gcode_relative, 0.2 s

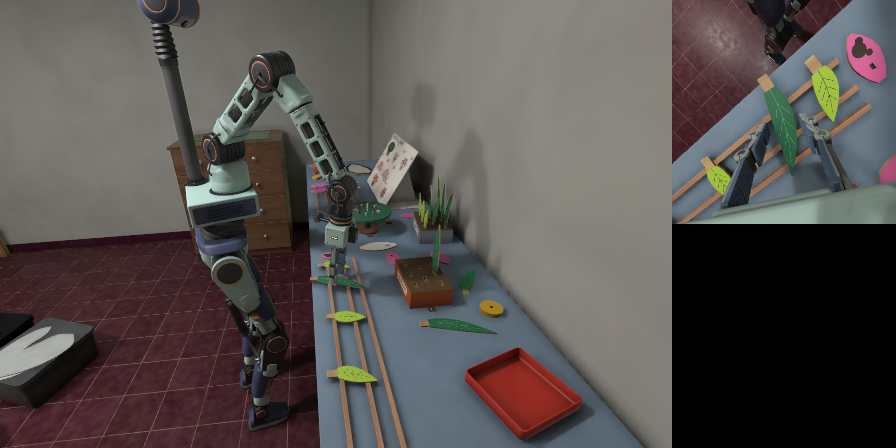R 265 -369 861, -7 7 -99, 68 73 0, 52. Base. Camera -67 -1195 1460, 34 83 -43, 92 -40 -4

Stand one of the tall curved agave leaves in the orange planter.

G91 G1 X2.6 Y-2.6 Z0.2 A8.8 B8.9 C0.5 S52.5
